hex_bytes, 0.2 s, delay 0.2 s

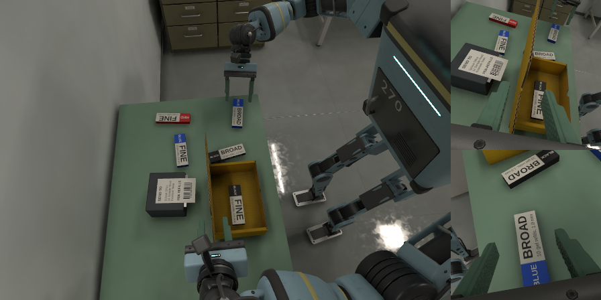R 48 763 622, -4 71 -71, -100 0 6, 70. L -25 594 135, -8 58 81, 99 0 10, 40. Base. Camera 837, 0 88 47, 100 0 0

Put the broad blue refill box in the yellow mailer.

79B7F293A8008008005DD800800800800800800A38800800800
